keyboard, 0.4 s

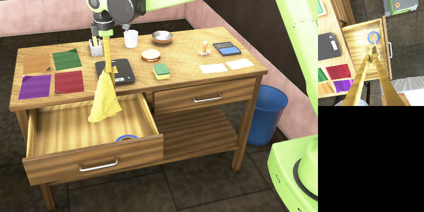R -178 608 1027, 0 100 1, 27 1 -96, 2. Camera 999, 1 61 80, 100 -1 0

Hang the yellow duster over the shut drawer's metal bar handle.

> d87 r2 w34 x1
